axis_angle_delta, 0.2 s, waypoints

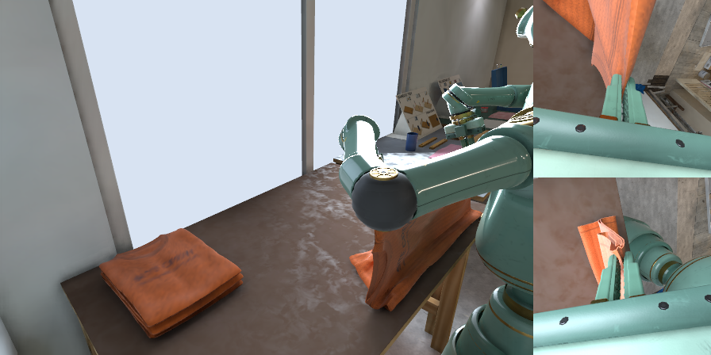R 285 -307 227, -37 0 -93, -93 -1 37, 6. L 285 304 229, -37 0 -93, -93 0 37, 4. Base. Camera -24 945 632, 68 -62 -39, -69 -73 -5

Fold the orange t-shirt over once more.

right position: -1.5 0.0 1.5; rotation: -0.17 0.98 -0.02 1.8; gripper: 0.5
left position: -1.4 -0.1 1.5; rotation: -0.12 0.99 0.00 1.6; gripper: 0.0
base: 0.0 0.0 0.0
